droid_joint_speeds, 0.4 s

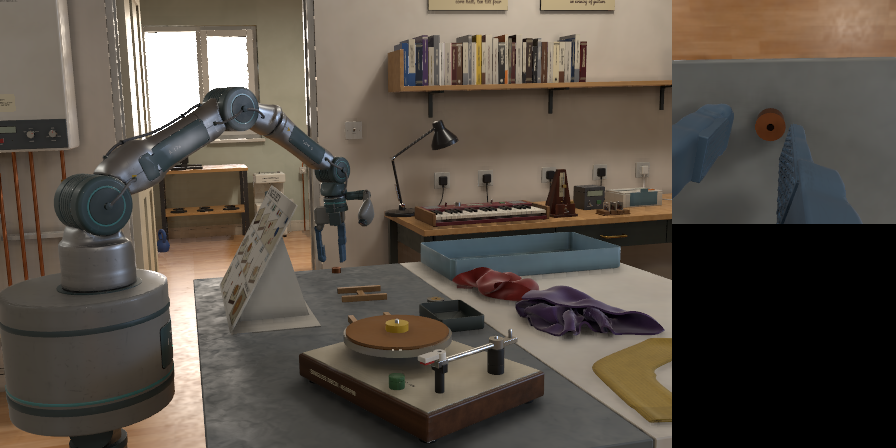R joints -35 57 66 -3 55 141, 617 397 44, 5 -2 -100, 97 -25 6, 39. Torso joints 152. Base. Camera 302 -1504 460, 16 97 -16, 99 -16 -3

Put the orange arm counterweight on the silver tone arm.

[0.00, 0.07, -0.01, -0.01, -0.08, 0.01, 0.57, 0.000, 0.000, 0.000, 0.000]
